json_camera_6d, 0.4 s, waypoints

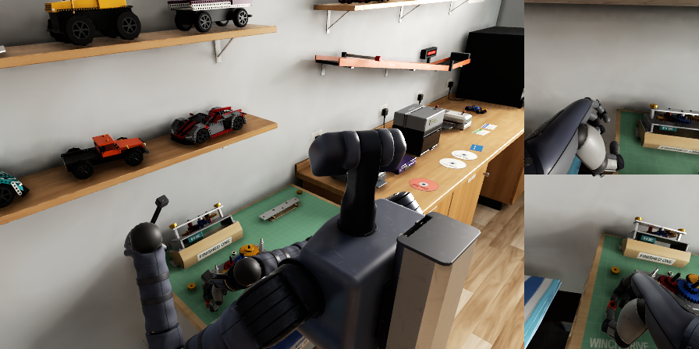R -160 388 1091, -31 91 27, -46 -39 80, 3, tips 18 33 106, 18 59 108, 7 44 69, -10 40 62, -21 40 56. L -309 205 1064, 26 45 85, 92 16 -36, 22, tips 16 -21 106, 17 -72 108, 6 -43 74, -10 -41 66, -21 -39 59. Base. Camera 848, -3 -89 -45
{"right": {"position": [-0.160, 0.388, 1.091], "rotation": [-0.832, -0.127, -0.540, -0.458, -0.393, 0.797], "gripper": 0.003, "thumb": [0.018, 0.033, 0.106], "index": [0.018, 0.059, 0.108], "middle": [0.007, 0.044, 0.069], "ring": [-0.010, 0.040, 0.062], "little": [-0.021, 0.040, 0.056]}, "left": {"position": [-0.309, 0.205, 1.064], "rotation": [0.296, -0.879, 0.373, 0.919, 0.155, -0.363], "gripper": 0.022, "thumb": [0.016, -0.021, 0.106], "index": [0.017, -0.072, 0.108], "middle": [0.006, -0.043, 0.074], "ring": [-0.010, -0.041, 0.066], "little": [-0.021, -0.039, 0.059]}, "base": [0.000, 0.000, 0.000]}

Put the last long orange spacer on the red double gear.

{"right": {"position": [-0.154, 0.319, 1.076], "rotation": [-0.766, -0.071, -0.639, -0.580, -0.355, 0.734], "gripper": 0.001, "thumb": [0.018, 0.038, 0.104], "index": [0.019, 0.052, 0.104], "middle": [0.007, 0.044, 0.064], "ring": [-0.010, 0.041, 0.057], "little": [-0.021, 0.041, 0.052]}, "left": {"position": [-0.309, 0.205, 1.065], "rotation": [0.296, -0.879, 0.373, 0.919, 0.155, -0.363], "gripper": 0.022, "thumb": [0.016, -0.021, 0.106], "index": [0.016, -0.073, 0.108], "middle": [0.006, -0.044, 0.074], "ring": [-0.010, -0.041, 0.065], "little": [-0.021, -0.039, 0.060]}, "base": [0.000, 0.000, 0.000]}
